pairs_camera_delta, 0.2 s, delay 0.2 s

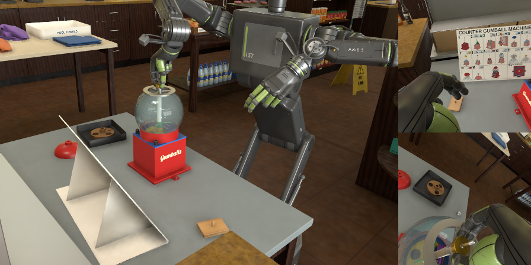R -136 -168 1245, -4 91 42, -49 -38 78, 21, tips 16 28 124, 23 65 125, 6 64 124, -10 42 56, -22 42 51. L 174 -90 1100, -44 63 64, 60 -32 73, 70, tips 15 -5 125, 24 -89 125, 6 -89 125, -10 -41 66, -21 -39 60. Base. Camera 722, 5 -90 -43

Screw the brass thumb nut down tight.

R: position x=-2 y=-2 z=+0 rotation rx=-0.1 ry=+4.3 rz=+2.1 grip=-15 thumb thumb_x=+3 thumb_y=+27 thumb_z=-10 index index_x=-2 index_y=-12 index_z=-3 middle middle_x=+0 middle_y=-11 middle_z=-4 ring ring_x=+0 ring_y=+0 ring_z=+0 little little_x=+1 little_y=-1 little_z=+1 | L: position x=+0 y=+0 z=+0 grip=-1 thumb thumb_x=+0 thumb_y=+0 thumb_z=+0 index index_x=+0 index_y=+1 index_z=+0 middle middle_x=+0 middle_y=+0 middle_z=+0 ring ring_x=+0 ring_y=+0 ring_z=+0 little little_x=-1 little_y=+0 little_z=+0 | base forward=+0 left=+0 turn_left=+0.0
